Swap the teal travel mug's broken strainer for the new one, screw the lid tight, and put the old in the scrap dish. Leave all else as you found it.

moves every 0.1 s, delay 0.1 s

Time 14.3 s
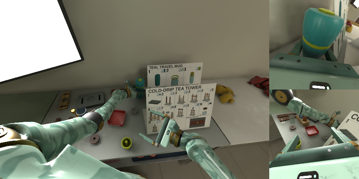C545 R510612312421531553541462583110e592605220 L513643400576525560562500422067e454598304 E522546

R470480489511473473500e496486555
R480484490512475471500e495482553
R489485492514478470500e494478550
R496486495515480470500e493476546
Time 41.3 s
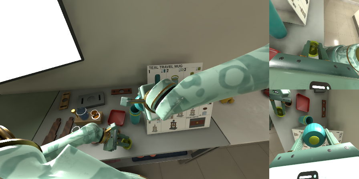C545 R507585321482580557476441577068e577504280 L490650301577563502503500400027e392596258 E522546

L500500500500500500473
hold
hold
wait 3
L500493499
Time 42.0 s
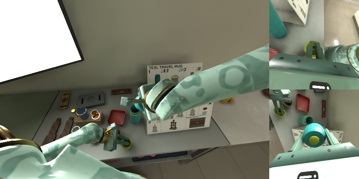C545 R507585321482580557476441577068e577504280 L490650301577563502503500400011e392596258 E522546

L500485500
L501473501
L501462504e492493509
L501456512500502500500e493492520
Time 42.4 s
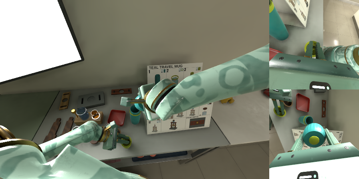C545 R507585321482580557476441577068e577504280 L490644301577564502503500400011e390594259 E522546

L502456520500503500500
L503457525500504500500
L503458527500504500500
L501459529500504500500
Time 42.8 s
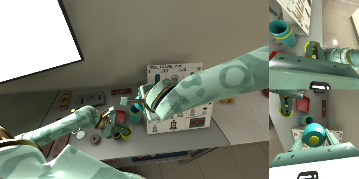C545 R507585321482580557476441577068e577504280 L491625309577564500500500400011e387590271 E522546

L499463532500504500500e502485537
L496470537500504500500e505487533
L493478541500505499500e507489529
L490487543500505499500e509493524
